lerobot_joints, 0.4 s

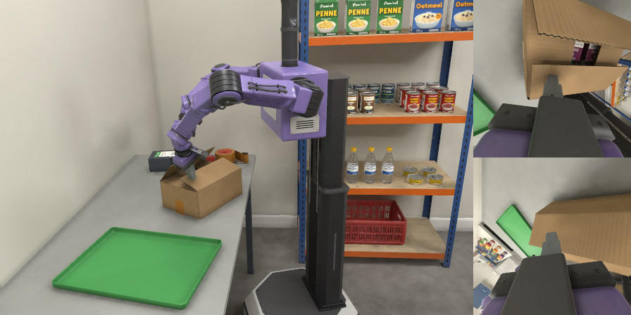R joints 89 59 77 120 -88 -59 129, 489 -127 220, 31 38 -87, -67 -57 -48, 0. L joints 109 18 46 96 -33 -48 9, 453 15 162, -16 -33 -93, -73 -59 34, 0. Torso joints 826. Base. Camera 512 1505 777, -15 -93 -35, -98 18 -4
{"right_j1.pos": 89.0, "right_j2.pos": 59.1, "right_j3.pos": 77.5, "right_j4.pos": 119.9, "right_j5.pos": -88.3, "right_j6.pos": -58.6, "right_j7.pos": 128.5, "right_grip.pos": 0, "left_j1.pos": 109.0, "left_j2.pos": 17.9, "left_j3.pos": 45.9, "left_j4.pos": 95.7, "left_j5.pos": -32.9, "left_j6.pos": -48.0, "left_j7.pos": 9.4, "left_grip.pos": 0, "t1.pos": 825.6, "forward.pos": 0.0, "left.pos": 0.0, "turn_left.pos": 0.0}

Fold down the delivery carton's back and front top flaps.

{"right_j1.pos": 91.5, "right_j2.pos": 73.6, "right_j3.pos": 79.6, "right_j4.pos": 112.4, "right_j5.pos": -54.1, "right_j6.pos": -79.3, "right_j7.pos": 98.3, "right_grip.pos": 43, "left_j1.pos": 116.0, "left_j2.pos": 23.6, "left_j3.pos": 45.1, "left_j4.pos": 103.4, "left_j5.pos": -31.6, "left_j6.pos": -50.6, "left_j7.pos": 10.9, "left_grip.pos": 1, "t1.pos": 825.3, "forward.pos": -0.1, "left.pos": 0.0, "turn_left.pos": 0.0}
